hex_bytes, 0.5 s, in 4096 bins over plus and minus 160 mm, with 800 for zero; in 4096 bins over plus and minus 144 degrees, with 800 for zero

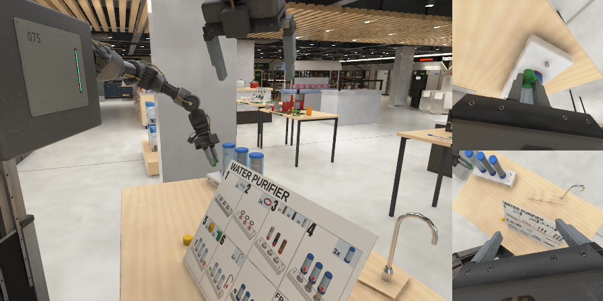R 47 -7 487, 22 86 46, 91 0 -42, 110. L -57 373 1209, 34 89 -30, 68 -1 73, 20. Base. Camera 480, 0 26 97, 100 0 0

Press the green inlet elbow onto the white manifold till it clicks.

8008008008008008000008549A88C07EB7E37B2EDF800800800
